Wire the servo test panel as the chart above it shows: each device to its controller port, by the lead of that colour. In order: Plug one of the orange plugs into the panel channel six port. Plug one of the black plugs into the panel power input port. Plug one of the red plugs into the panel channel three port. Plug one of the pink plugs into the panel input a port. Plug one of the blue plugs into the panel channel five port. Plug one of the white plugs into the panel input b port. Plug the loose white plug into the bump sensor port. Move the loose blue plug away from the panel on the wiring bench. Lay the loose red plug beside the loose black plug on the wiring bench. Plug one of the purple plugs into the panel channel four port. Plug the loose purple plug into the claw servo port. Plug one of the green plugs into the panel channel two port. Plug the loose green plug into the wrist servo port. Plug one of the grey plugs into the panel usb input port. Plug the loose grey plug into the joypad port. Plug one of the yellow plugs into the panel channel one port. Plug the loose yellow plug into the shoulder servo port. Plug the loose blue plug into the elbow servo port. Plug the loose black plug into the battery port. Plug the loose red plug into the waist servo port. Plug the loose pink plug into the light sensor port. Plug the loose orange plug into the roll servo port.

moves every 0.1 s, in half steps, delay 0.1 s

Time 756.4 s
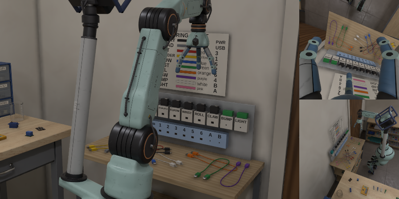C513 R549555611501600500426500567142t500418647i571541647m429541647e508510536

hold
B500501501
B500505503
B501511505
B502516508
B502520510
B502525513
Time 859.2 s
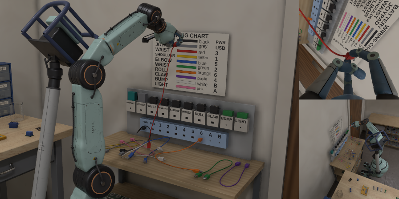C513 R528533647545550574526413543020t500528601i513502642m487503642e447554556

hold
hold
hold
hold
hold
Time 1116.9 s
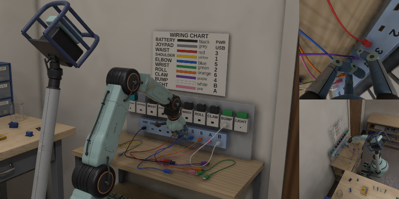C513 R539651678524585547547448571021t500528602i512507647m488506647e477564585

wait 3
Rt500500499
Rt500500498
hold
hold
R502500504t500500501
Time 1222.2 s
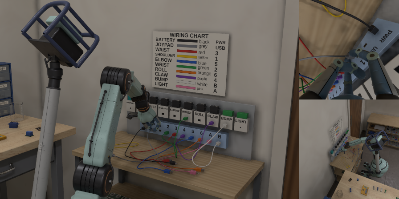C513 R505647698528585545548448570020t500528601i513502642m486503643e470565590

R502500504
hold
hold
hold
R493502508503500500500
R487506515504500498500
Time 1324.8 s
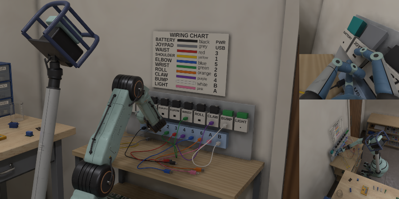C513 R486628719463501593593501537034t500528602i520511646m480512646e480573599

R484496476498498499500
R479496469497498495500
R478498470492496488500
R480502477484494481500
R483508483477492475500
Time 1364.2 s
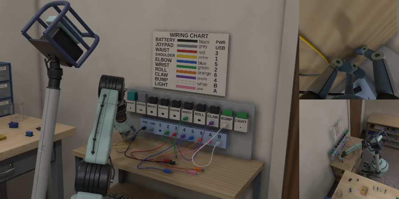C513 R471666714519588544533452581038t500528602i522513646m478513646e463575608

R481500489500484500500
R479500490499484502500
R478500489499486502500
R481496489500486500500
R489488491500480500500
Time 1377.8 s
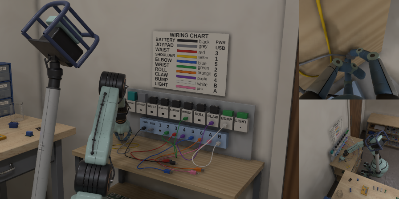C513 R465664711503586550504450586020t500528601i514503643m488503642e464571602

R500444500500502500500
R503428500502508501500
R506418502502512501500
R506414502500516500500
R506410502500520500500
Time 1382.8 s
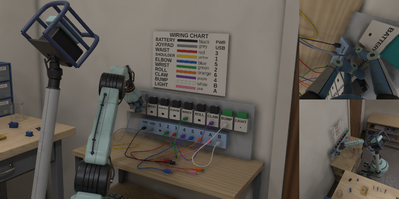C513 R485626719529586543548448571020t500528601i514501642m488501641e464574606

R507498501495488509500
R507500501505494510500
R503504503510504504500
R502504504507506501500
hold
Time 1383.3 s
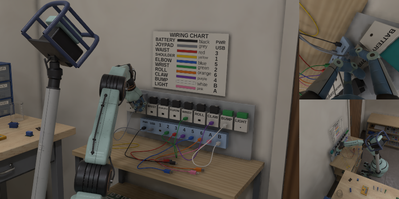C513 R486626719526587542547450573020t500528601i514501642m488501641e465574607

R502502504
hold
hold
R502502501
R500502500
R500502500
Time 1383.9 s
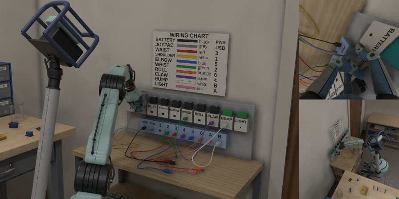C513 R486626719526587542547450573020t500528601i514501642m488501641e464574606

hold
hold
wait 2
R497500497
R495500493
R495500490
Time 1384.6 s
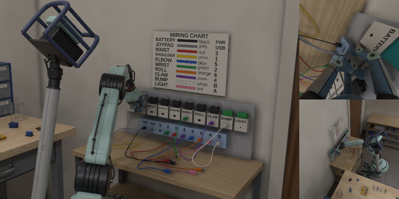C513 R485626718527587542547450573020t500528601i514502642m488502642e464573605

R495500490
R497498495
R498494499
R500494503
R503494505
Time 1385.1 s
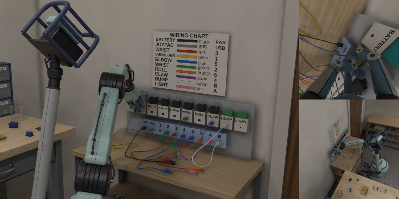C513 R484625717526587542547450573020t500528601i514502643m488502642e464572604

R505496507
R505498507
hold
R502502504
R502502504
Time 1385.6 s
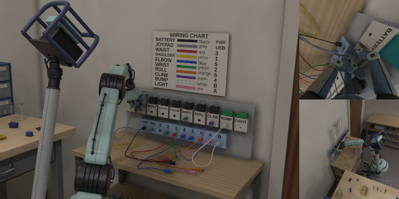C513 R485624718526587542547450573020t500528601i514502642m488502642e464573605

hold
hold
hold
R500502497
R495504493
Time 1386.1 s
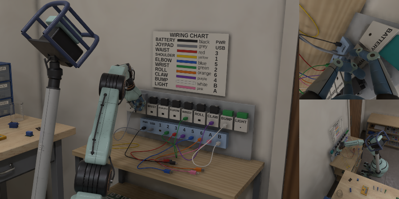C513 R485624718526587542547450573020t500528601i514502643m488502642e464573605

R495506493
R498506496
R500506500
R502504501502500501500
R503502505506500502500
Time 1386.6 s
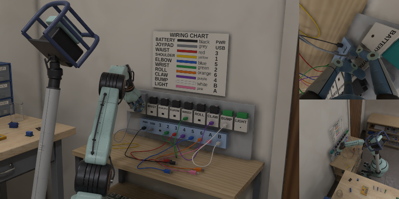C513 R485626717526587543547450573020t500528601i514502643m488502642e464572604

R505502507509500502500
R505504504516500503500
R505504504520500504500
R503502503508498497500
R502502504493498486500
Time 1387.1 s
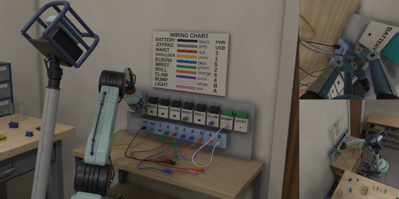C513 R485626718525582552547443567020t500528601i514502643m488502642e465569600

R502500507484496481500
R503500505485496484500
R505500504492496501500
R505498504497496519500
R507496504500498524500
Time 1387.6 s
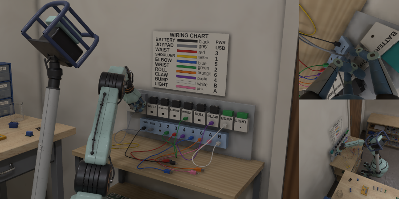C513 R486626719526585546543447573020t500528601i514502642m488501642e465572604

R507498504499498523500
R503498505493500508500
R499500507487504491500
R496502507482506482500
R498502506484508481500
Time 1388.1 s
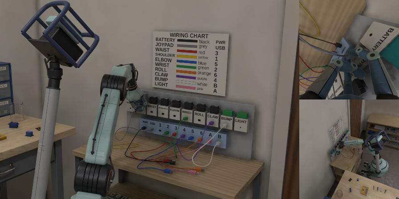C513 R486625719525589538546455577020t500528601i514501642m488501641e465576609

R499502504498508493500
R503502503512506508500
R504504501517506514500
R502504501518506513500
R500504503511502499500
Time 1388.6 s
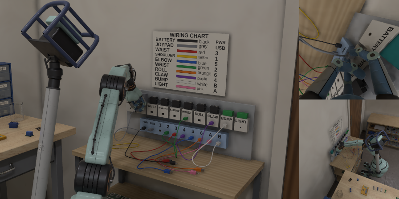C513 R485626719524587543552451570020t500528601i514501642m488501641e465573606

R500506503503500484500
R500506503498498477500
R500506503498496477500
R503504503502496491500
R504502501506494508500
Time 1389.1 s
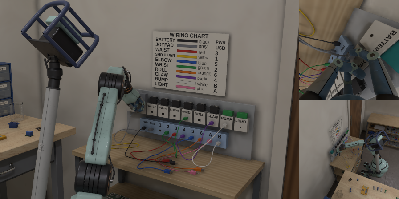C513 R485626719535582546543443569020t500528601i514501642m488501641e463572604

R507500501507494517500
R506500502505494515500
R505500504492496503500
R500498506480500496500
R500500506491502498500
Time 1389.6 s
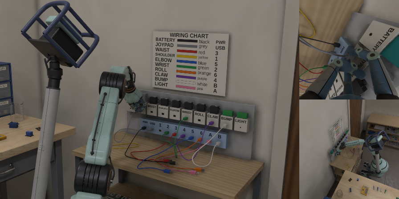C513 R486626719527586544545448573020t500528601i514501642m488501641e464573605

R503504503506502502500
R503502500507502504500
hold
hold
hold
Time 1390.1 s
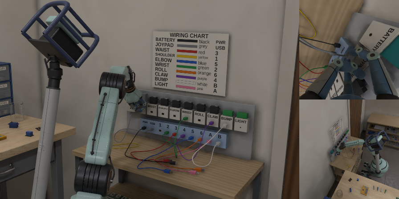C513 R486626719526585546547447571020t500528601i514501642m488501641e465572604

hold
hold
R505502507502500501500
R506502511
R508502515498500496500
R511504518497500492500
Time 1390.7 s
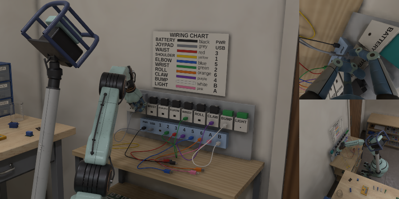C513 R486626720527584546547447571020t500528601i514499641m488499640e465573605

R508504515500500497500
R506504511503500503500
R505504504
R502504501499500502500
R500504503497500500500
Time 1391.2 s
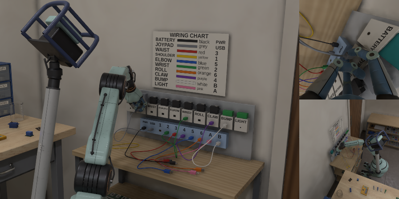C513 R486626720527584546547446570020t500528601i514498641m487498640e465573605

R502504504
hold
hold
hold
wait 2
R506504508
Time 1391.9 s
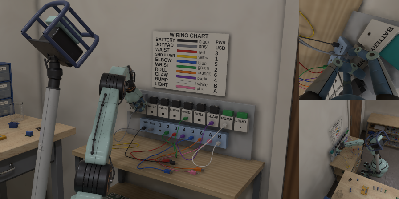C513 R486626720527585546547447571020t500528601i514498641m487499640e465573605

R510506513503502500500
R508506518501504496500
R510506519498502493500
R508504515501500498500
R508504509505498504500
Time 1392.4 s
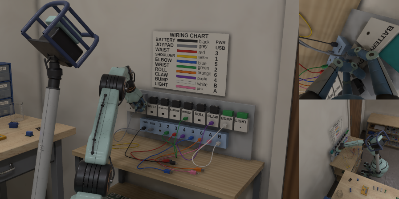C513 R487626722530584546546445570021t500528601i513496640m487496640e464574607

R505504504
R500504500497500500500
R500502500
hold
hold
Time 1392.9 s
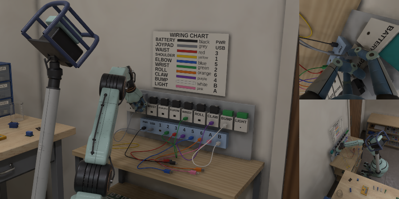C513 R487626721528584546547446570020t500528601i513498641m487498640e465574606

hold
hold
R500502500
R497502495499500502500
R495500493
R495500493497500500500
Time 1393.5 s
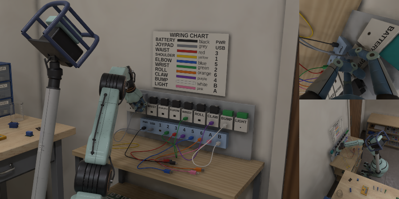C513 R487626720527584546547447570020t500528601i514501642m488501642e465573605

R495500496497500500500
hold
hold
hold
Rt500501502i501502499m501502498
Rt500500499i508504499m492504499
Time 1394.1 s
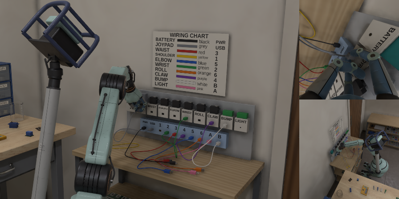C513 R486626720527585545547448571021t500528601i514504643m487504643e464573605

hold
R500498500i508504498m492504498
Ri503503501m495504501
Rt500500501i498502504m501502504
Ri494500503m506500503
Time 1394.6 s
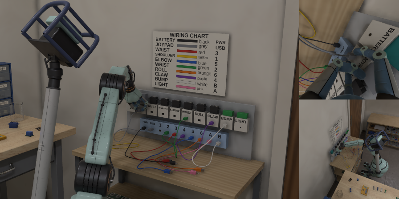C513 R486626720527585545547448571034t500528600i522509643m478510642e464573605

Rt500501502i494500503m506499503
Ri497500502m503500502
Rm501500502
hold
hold
R497492492
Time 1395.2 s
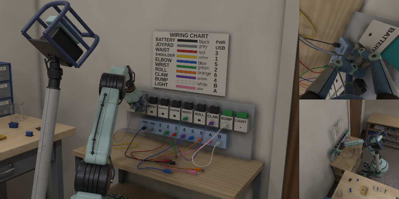C513 R486626720527585545547448571029t500529602i517509647m483509646e464573605

R489480482500498500500
R479472469500494500500
R471470460500486500500
R463482455500472500500
R457496452499460502500
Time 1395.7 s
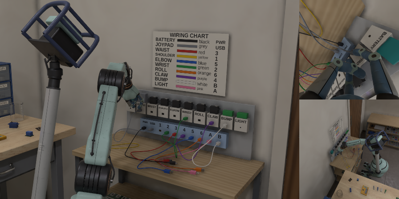C513 R479620711522585548538447576029t500529602i517509647m483509646e464566594

R455506454499452502500
R454512455500448500500
R454514455500446500500
R454514458499448502500
R454514458499446502500
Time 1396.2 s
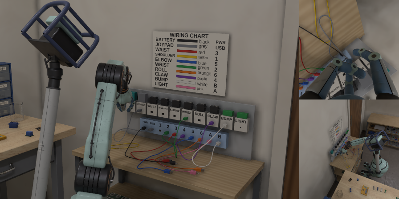C513 R466624698498585553498447585029t500529602i517509647m483509646e465559580

R454514458499446502500
R453514457499446502500
R455514461499446502500
R455516464500446500500
R458516469500446500500
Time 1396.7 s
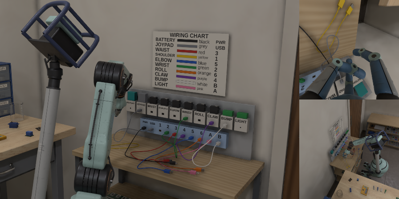C513 R453628687473585545457447573029t500529602i517509647m483509646e465558574

R463520479499446502500
R469524489499446502500
R473526498500446500500
R476526503500446500500
R476528506500446500500
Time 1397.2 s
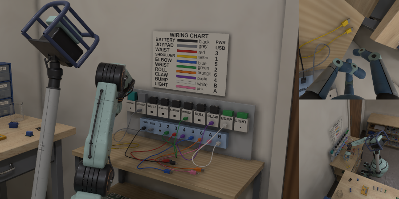C513 R444634683455585526426448543029t500529602i517509647m483509646e465561583

R477528509500446500500
R475526508500446500500
R474528506500448500500
R474528506502448501500
R472528505502446501500
